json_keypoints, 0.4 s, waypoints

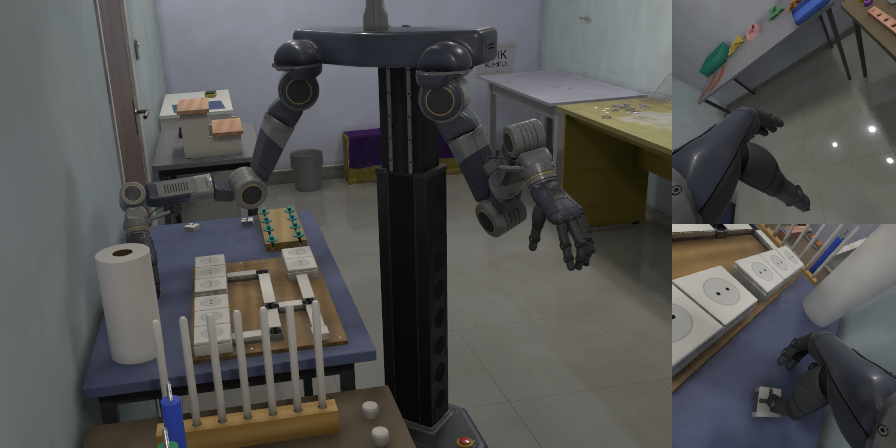R 485 -395 31, 0 0 -100, 61 79 0, 44, tips 15 18 124, 23 76 125, 6 76 125, -10 40 66, -21 39 60. L 267 538 216, 0 0 -100, -50 -87 0, 96, tips 15 12 123, 21 -106 124, 4 -106 125, -13 -107 122, -28 -104 102. Base. Camera 1607 1015 772, -76 -56 -33, -58 81 -6
{"right": {"points": [485.2, -394.3, 150.6, 465.9, -419.9, 30.7, 504.7, -369.5, 30.5], "thumb": [14.8, 17.6, 124.4], "index": [23.4, 76.1, 125.3], "middle": [6.1, 76.2, 125.2], "ring": [-9.7, 39.8, 65.8], "little": [-21.0, 39.2, 59.7]}, "left": {"points": [266.9, 537.5, 335.8, 238.3, 487.6, 215.6, 295.8, 588.3, 216.1], "thumb": [15.1, 12.1, 123.1], "index": [21.1, -105.7, 124.2], "middle": [4.0, -106.2, 125.3], "ring": [-12.5, -106.9, 121.5], "little": [-28.1, -104.4, 102.2]}, "base": [0.0, 0.0, 0.000]}

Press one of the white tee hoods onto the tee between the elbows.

{"right": {"points": [482.8, -384.6, 155.4, 463.9, -409.6, 35.4, 501.7, -358.8, 35.5], "thumb": [15.0, 18.4, 124.5], "index": [23.3, 76.8, 125.4], "middle": [6.2, 76.4, 125.9], "ring": [-9.8, 39.9, 66.0], "little": [-21.2, 39.3, 59.5]}, "left": {"points": [267.3, 537.9, 335.3, 238.9, 487.8, 215.1, 296.5, 588.5, 215.5]}, "base": [-0.1, -0.4, 0.000]}
